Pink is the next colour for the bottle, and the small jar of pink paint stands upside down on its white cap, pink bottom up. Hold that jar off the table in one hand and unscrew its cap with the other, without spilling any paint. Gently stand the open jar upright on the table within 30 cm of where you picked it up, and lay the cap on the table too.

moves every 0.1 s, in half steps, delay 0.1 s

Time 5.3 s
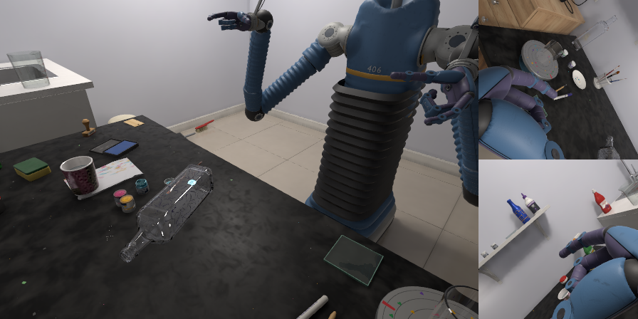C531 R490510507483504402402492517085t515473639i515611642m507534580r491532571e521626597 L588542382401512488484457589085t515527639i515389642m506466580r491469571e696632421

R498550499501500498500e524574429 L498550499501500498500e420582544
R501554498e528576433 L498556499e424582549
R502546501e523566446 L501548503e434572543
R503538502e510556458 L503538504e446562527
R503534502e505552459 L502534501e448556519
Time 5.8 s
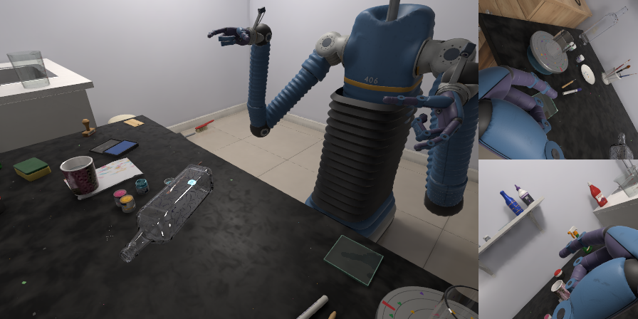C531 R489525506483505402402493517085t515473639i515611642m507534580r491532571e527644581 L587557382402513489484457589085t515527639i515389642m506466580r491468571e678653433

R503534502e503550458 L502536501e448554519
R503534502e505550455 L502534501e442554522
R503530502499500502500e503546449 L503528502499500502500e432550524
R505518503e491536442 L503516504e423540514
R504500505499500502500e493516448 L503498502e429520513
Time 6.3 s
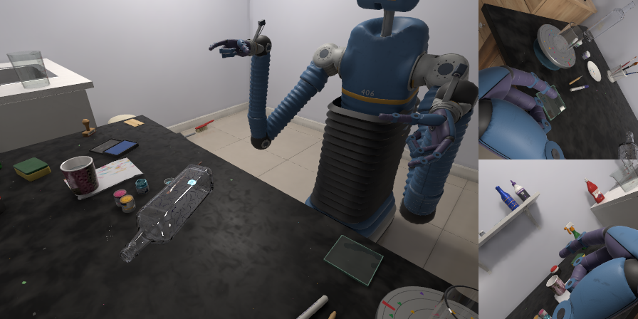C531 R490535506483505402402493517085t515473639i515611642m507534580r491532571e527656569 L588567382401513489484457589085t515527639i515389642m506466580r491469571e662667438

R505490503e501504470 Le457504515
hold
hold
hold
R488506473504500514500t500501501i500499500 L500500500
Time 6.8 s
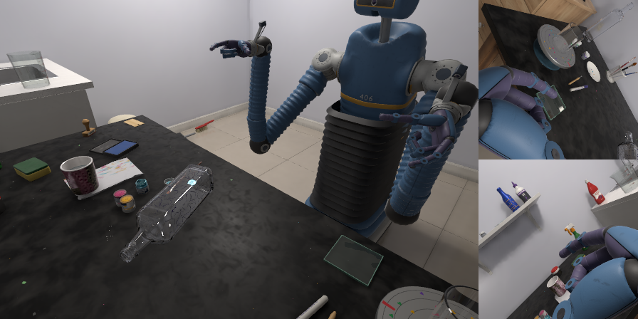C531 R490535507483504402402492517085t515473639i515611642m507534580r491531571e526657562 L588567383401512489485457589085t515527639i515389642m506466580r491468571e652668439

R475514447508502530500t500504502i500495500
R464520425511502541500t500507502i500492500
R459522413513502546500t500508501i500490500 L502498501499500502500
R456526407513502551500t500510501i500490500e513522546
R456528407513502551500t500508503i500490500e504514546
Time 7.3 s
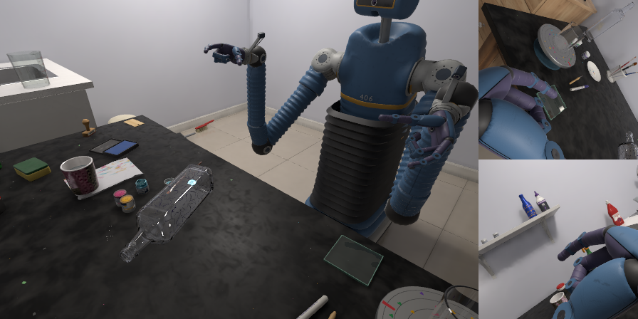C531 R483539492480508402408465516073t515481641i515602642m507534580r491531571e529662568 L588567383401512489485457589085t515527639i515389642m506466580r491469571e652669440

R455526408513502551500t500510501i500489500e494502540 L502496501
R456524407515502552500t500511500i500489500e483492534
R456526407515502552500t500511499i500489500e474484529
R456526407513502551500t499503499i500490500e465474526
R456526407516502548500t500501497i500490500
